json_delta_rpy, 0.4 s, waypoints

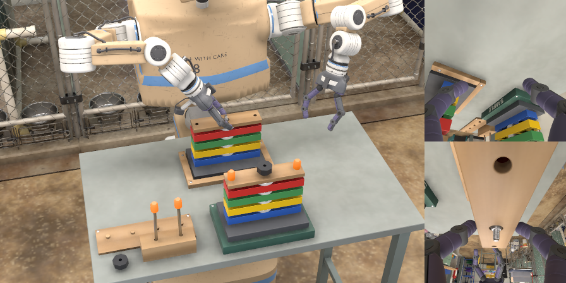R 319 1 1027, 0 59 -81, -100 0 0, 48, tips 0 -31 146, 0 33 146. L 346 275 995, 23 -33 -91, 82 58 0, 70, tips 0 44 146, 0 -43 147. Base. Camera 1748 -357 2168, -75 17 -64, 22 97 -1

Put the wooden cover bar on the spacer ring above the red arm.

{"right": {"position": {"x": 0.7, "y": -10.0, "z": 13.5}, "grip": 0.51, "thumb": {"thumb_x": 0.0, "thumb_y": -9.0, "thumb_z": 0.0}, "index": {"index_x": 0.0, "index_y": 7.5, "index_z": 0.0}}, "left": {"position": {"x": 0.1, "y": 0.3, "z": -0.1}, "thumb": {"thumb_x": 0.0, "thumb_y": -0.5, "thumb_z": 0.6}, "index": {"index_x": 0.0, "index_y": 0.2, "index_z": 0.5}}, "base": {"forward": 0.3, "left": 0.2, "turn_left": 0.0}}
